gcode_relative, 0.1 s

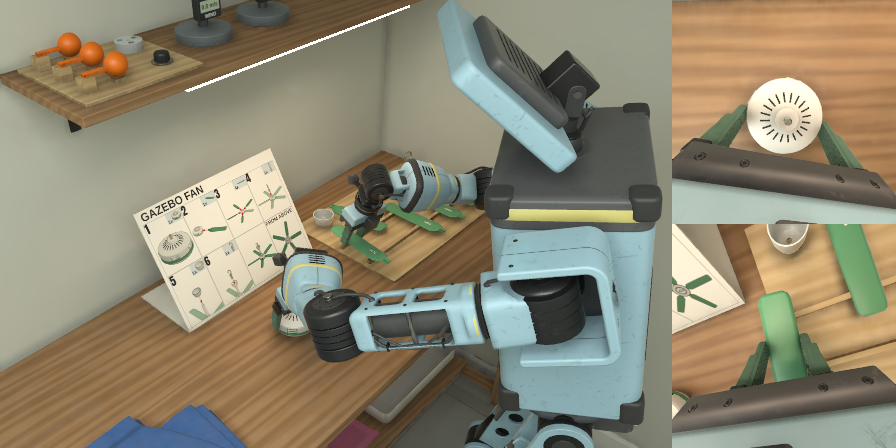R 476 -325 70, 32 -15 -93, -52 -86 -4, 44. L 522 -29 35, 25 -22 -94, -65 -76 1, 97. Base. Camera 81 1058 1098, 25 -79 -57, -95 -31 0

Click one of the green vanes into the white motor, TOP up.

T1 G91 G1 X5.7 Y13.5 Z-1.6 A0.7 B-0.5 C-3.7 S34.2
T2 G91 G1 X-1.4 Y0.4 Z1.0 A0.0 B0.0 C-0.5 S87.5
